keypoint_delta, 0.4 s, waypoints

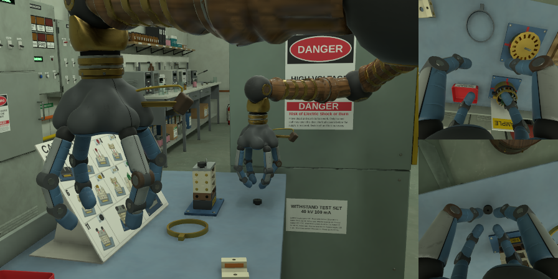R 143 358 1320, 0 100 1, -93 0 -37, 38, tips 0 -29 179, 29 0 179, 0 29 179, -28 0 179. L -145 195 599, 0 100 0, 68 0 -73, 99, tips 0 59 179, 60 0 179, 0 -59 179, -59 0 179. Camera 1274, 0 17 99, 100 2 0

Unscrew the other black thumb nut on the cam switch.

R488432498500500463504500532t500500500i500500500m500500500r500500500 L499500500504500497498500503t500500500i500500500m500500500r500500500
